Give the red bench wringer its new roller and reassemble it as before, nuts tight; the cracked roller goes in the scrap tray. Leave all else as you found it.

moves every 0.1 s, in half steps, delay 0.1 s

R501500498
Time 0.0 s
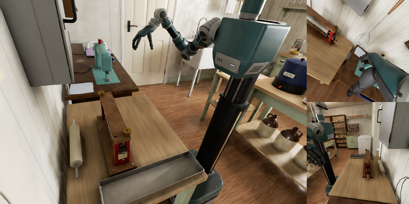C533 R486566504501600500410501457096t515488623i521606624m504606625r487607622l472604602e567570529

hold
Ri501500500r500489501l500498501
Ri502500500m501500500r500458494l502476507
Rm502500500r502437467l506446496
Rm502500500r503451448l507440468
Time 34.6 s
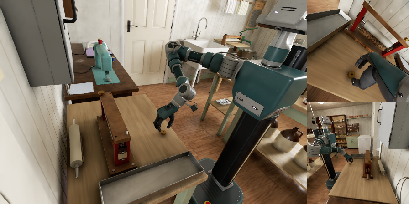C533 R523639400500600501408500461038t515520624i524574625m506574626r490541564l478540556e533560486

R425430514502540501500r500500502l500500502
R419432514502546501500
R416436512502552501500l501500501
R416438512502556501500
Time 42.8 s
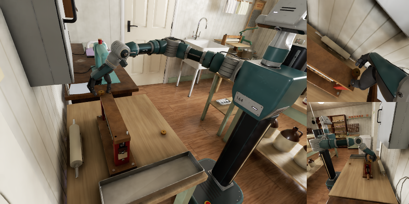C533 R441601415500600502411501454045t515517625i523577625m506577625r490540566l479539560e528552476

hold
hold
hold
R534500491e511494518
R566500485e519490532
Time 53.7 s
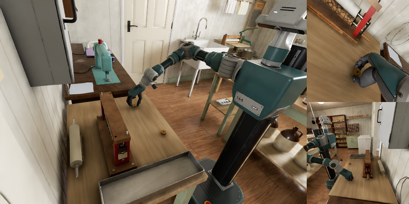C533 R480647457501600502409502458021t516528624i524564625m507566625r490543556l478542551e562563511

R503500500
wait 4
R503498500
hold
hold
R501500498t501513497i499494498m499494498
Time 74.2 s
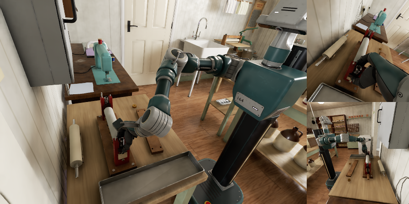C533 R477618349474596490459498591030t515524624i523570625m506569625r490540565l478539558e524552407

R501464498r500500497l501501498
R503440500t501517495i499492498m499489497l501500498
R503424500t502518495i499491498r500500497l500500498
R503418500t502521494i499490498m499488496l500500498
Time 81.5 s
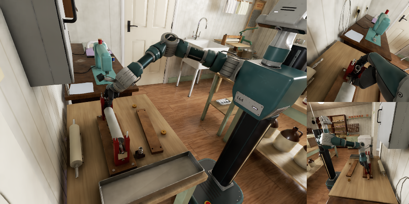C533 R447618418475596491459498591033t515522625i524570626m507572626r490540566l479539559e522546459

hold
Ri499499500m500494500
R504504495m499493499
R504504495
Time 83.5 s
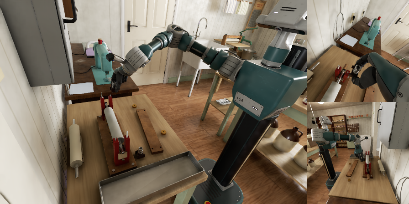C533 R457597422475596490459499591029t515524624i524568625m506569625r490541557l478541552e528536469

R546592519r499501499e500554530
R540598517
R536600515
R532600511
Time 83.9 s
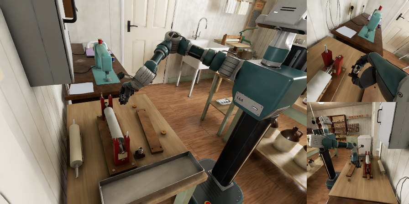C533 R467621427475596490459498591029t515524624i524568625m506569625r490542556l478542551e528546476

R527596510e494552501
R518584509e494554498
R512566504
R506542499500500500500
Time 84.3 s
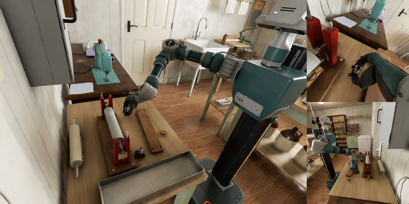C533 R472641429476597491458498591029t515524624i524568625m506569625r490542556l478542551e527556476

R503524500
R503510500
hold
hold
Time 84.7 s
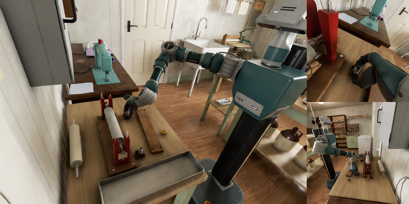C533 R472646429475597491458498591029t515524624i524568625m506568625r490542556l478542551e526559475

Rt501513497i499493499m500493498
R503500500t499500500i500499500m500499500
Rt500499500i500501500m500501500
Rt500499500i500502500m500502500
Rt500499500i500502500m500502500
Rt500498500i500503500m500503500
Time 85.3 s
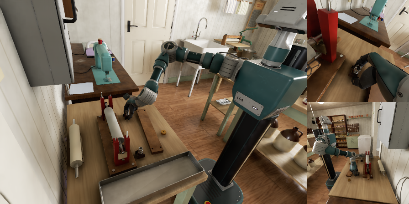C533 R472646430476597491458498591034t515521624i524571625m506571626r490542556l478542551e526559475

R503496500t500497500i500503500m500503500
R503492500r500499502l500499501
R507476500t500499500r500499504l501498503
R513460502l501498506
R512456504502498501500r500499506l500500504
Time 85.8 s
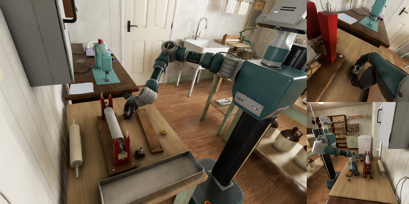C533 R473644430476597491458498591040t515519624i524574625m506574626r490541558l478541552e527558476

R512460501502492501500t500498500i499503500m500503500l500500502
R509452492501478506500t500493500i499508500m500508499r500499505l500500502
R506442482500462510500t500492500i500508500m500508499r500500502
R503440470502446514500r500500502
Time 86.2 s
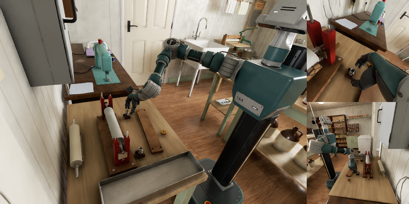C533 R475634429475596489451497587046t515516624i524577625m507577626r490540564l478540557e530555481

R500444460502436517500i500502500m500502500l501500501e530486540
R497452458503434520500e531490538
R494458455503434522500e533508542
R492460454504434525500l500499501e533522542
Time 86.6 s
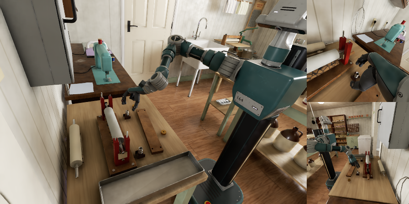C533 R474622421471593479419488557056t515511624i524582625m507582625r490540566l479540559e536552489

R492462454504434528500
R492466451506434529500
R491470448506436529500e519520522
R491478456504450525500e510530513
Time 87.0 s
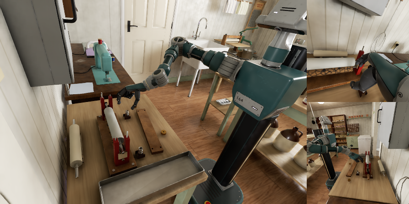C533 R471614411468589468405469511057t515511624i524582625m507583625r490540566l478539559e542555496

R492484464503464520500
R491486468502470517500
R491486466502470517500
R491496466501472516500
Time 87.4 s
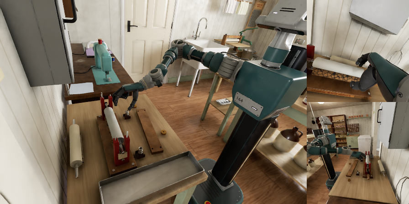C533 R469610401466585460413455480057t515511624i524582625m507583625r490540566l478539559e543560497

R487506460502476514500e492562487
R483526462501486508500e490570480
R481542466499494504500e489576472
R480548467e491576468
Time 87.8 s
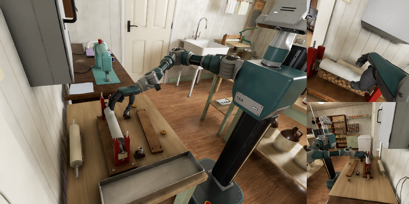C533 R465613393466583456422449464057t515511624i524582625m507583625r490540566l478539559e541572494

R482548471t500502500i500498500m500498500e494570468
R486536479t500505500i500495500m500495500e499554474
R492524487e500536483
R498510493t500505500i500495500m500495500e502522491
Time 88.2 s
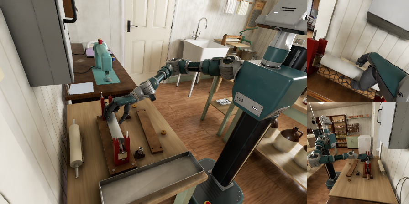C533 R461623387466583456423448463053t515512624i524580625m506580625r490540566l478539559e539587488

Rt500504500i500495500m500495500e502512497
Rt500504500i500495500m500495500
Rt500504500i500495500m500495500e504510498
Rt500504500i500500499m500501500
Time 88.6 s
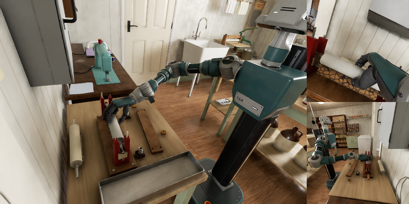C533 R460624386466583456423448463042t515518624i524575626m506575625r490540566l478539559e540589487

Rt501513497i499493498m500494498r500500499l501500499
Rt502528492i498485496m499486495r500500497l501500497
Rt504540485i498477494m499479492
Rr500500497l501500497
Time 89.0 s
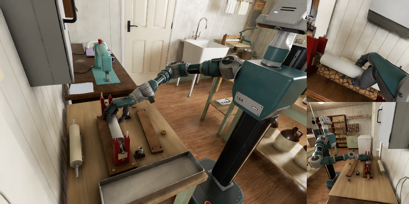C533 R461625386466583456423448463038t515521624i523574625m506574625r490540565l479539558e540591486

Rt504539485i498477494m499479492r500500497
Rr500500497l501501498
Rr500500497l500500498
R503496500
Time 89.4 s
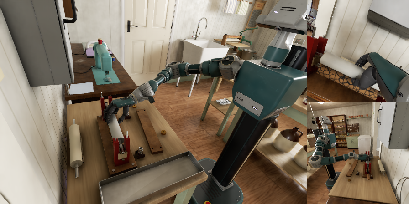C533 R460625386466583456423448463037t515521624i524573625m506573625r490540561l479539555e540591486

R504484498r500501497l500500498
R505464496e499496502
R505436496t505541484i498479494m500481493r500501498e495484504
R506412499r500501498l500501499e491466506
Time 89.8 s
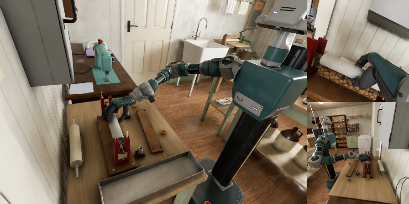C533 R460622386466583456422449463037t514519624i524571625m506571625r490540558l479540553e540590486

R504406501e490460507
R504412501e489462504
R504432501501500498500t505541484i497481494r499502499l500501499e492470504
R505448504501500496500e495474504
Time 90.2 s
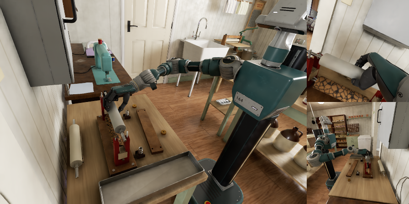C533 R461605386466583456423448463037t514519624i524571625m507572625r490541556l478540551e538583488

R519464512503500492500t506540485i497481495m499482494e502474511
R536476522505500486500e510472523
R558492536510502473500e517468530
R570510543516502459500e519466532
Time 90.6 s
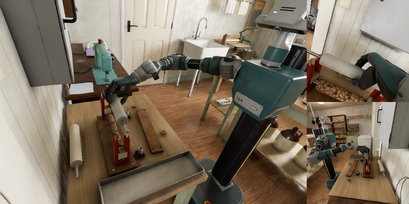C533 R464597389471586458419455463037t514519624i523571625m507572625r490543556l478541551e539578490

R574526545517504450500t505539486i498482495m499483493
R570540543520504443500t505538487
R564552541523504440500t505537487
R558562536526504439500i499482495m499484494
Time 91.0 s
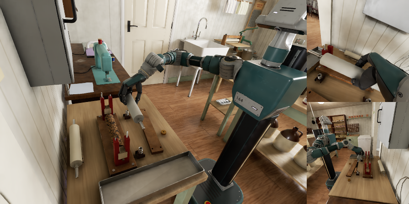C533 R481604399503595469408491462037t515520624i523572625m507572625r490543556l478541551e542572495

R549574532524504441500
R539584524525506444500
R528592519523506450500
R520592510518504459500
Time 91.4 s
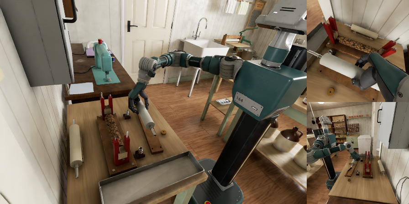C533 R493620407544589484413537468037t515520624i524572625m506572625r490543556l478541551e539574492

R512580507513502472500
R506562502508502486500t505538487i498481495m499482493
R503538500504500495500
R503522500501500498500
